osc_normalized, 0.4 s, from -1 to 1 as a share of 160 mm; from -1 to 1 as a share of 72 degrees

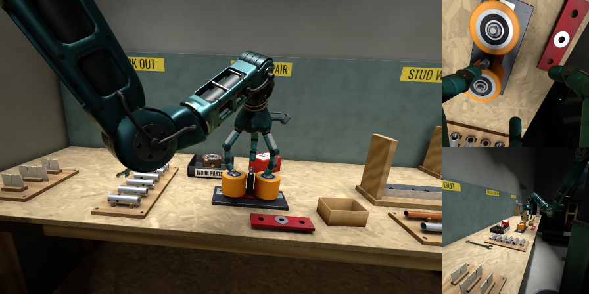R 475 231 136, 1 0 -100, -50 -87 -1, 95, tips 0 -56 152, 48 28 153, -48 28 153. Base. Camera 254 -264 335, 26 92 -28, 97 -26 4

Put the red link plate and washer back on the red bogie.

[0.187, -0.519, -0.041, -0.001, 0.005, 0.105, -0.28, 0.000, 0.000, 0.000, 0.000, 0.000, 0.000, 0.000, 0.000, 0.000, 0.000, 0.000, 0.000]
